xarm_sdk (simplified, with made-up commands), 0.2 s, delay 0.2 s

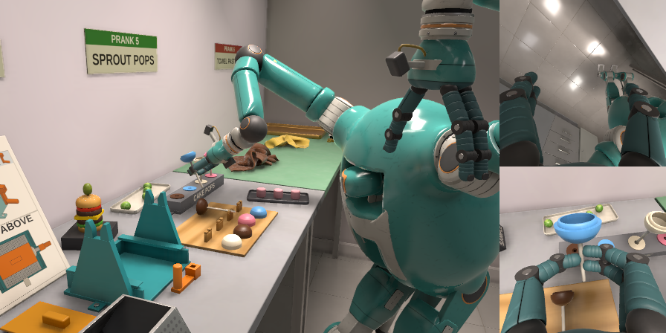R 507 -297 965, 55 -58 -61, -71 -70 2, 1, tips 0 -11 129, 12 7 130, -12 7 130. L 345 398 1166, 0 0 -100, 0 -100 0, 126, tips 0 75 145, 12 -74 147, -12 -74 147. Base. Camera 758 812 1283, -35 -90 -26, -94 35 3
right.set_servo_cartesian([506.9, -297.1, 964.8, 177.8, -52.7, -43.6])
right.set_gripper_position(6)
right.move_thumb(0.0, -10.7, 129.1)
right.move_index(11.5, 7.3, 130.4)
right.move_middle(-11.5, 7.2, 130.4)
left.set_servo_cartesian([344.8, 398.2, 1165.9, 180.0, 0.0, 0.0])
left.set_gripper_position(850)
left.move_thumb(0.0, 75.1, 145.4)
left.move_index(11.5, -74.1, 146.5)
left.move_middle(-11.5, -74.1, 146.5)
base.move(0.0, 0.0, 0.0)

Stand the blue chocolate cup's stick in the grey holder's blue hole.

right.set_servo_cartesian([505.7, -342.2, 971.6, 178.6, -70.7, -46.0])
right.set_gripper_position(0)
right.move_thumb(0.0, -7.1, 127.0)
right.move_index(11.5, 3.7, 128.6)
right.move_middle(-11.5, 3.7, 128.8)
left.set_servo_cartesian([345.0, 398.0, 1165.8, 180.0, 0.0, 0.0])
base.move(-0.1, -0.1, 0.0)
